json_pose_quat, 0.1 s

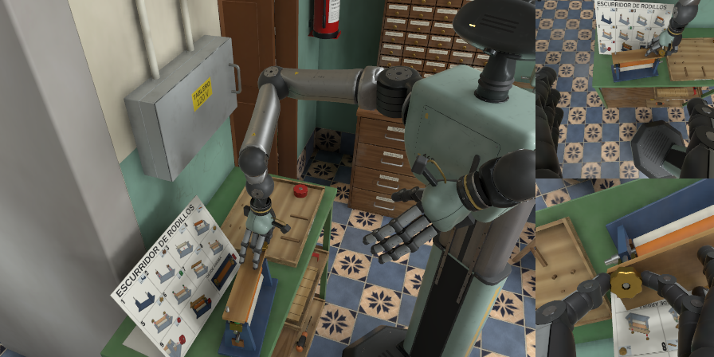R 455 -322 204, 1 0 -100, 90 44 1, 27, tips 0 -22 144, 23 77 145, 0 22 146, -23 80 145. L 415 89 621, 40 -62 -68, -85 -53 -2, 126, tips 0 76 145, 23 -74 147, 0 -74 147, -23 -74 147. Base. Camera 890 467 1195, -39 -67 -63, -85 53 -3
{"right": {"position": [0.455, -0.322, 0.204], "rotation": [0.003, 0.528, 0.849, 0.003], "gripper": 0.027, "thumb": [0.000, -0.022, 0.144], "index": [0.023, 0.077, 0.145], "middle": [0.000, 0.022, 0.146], "ring": [-0.023, 0.080, 0.145]}, "left": {"position": [0.415, 0.089, 0.621], "rotation": [0.186, 0.800, -0.446, 0.356], "gripper": 0.126, "thumb": [0.000, 0.076, 0.145], "index": [0.023, -0.074, 0.147], "middle": [0.000, -0.074, 0.147], "ring": [-0.023, -0.074, 0.147]}, "base": [0.000, 0.000, 0.000]}

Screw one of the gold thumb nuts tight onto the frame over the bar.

{"right": {"position": [0.454, -0.321, 0.204], "rotation": [0.002, 0.542, 0.840, 0.003], "gripper": 0.012, "thumb": [0.000, 0.000, 0.135], "middle": [0.000, -0.011, 0.131]}, "left": {"rotation": [0.186, 0.799, -0.446, 0.357]}}
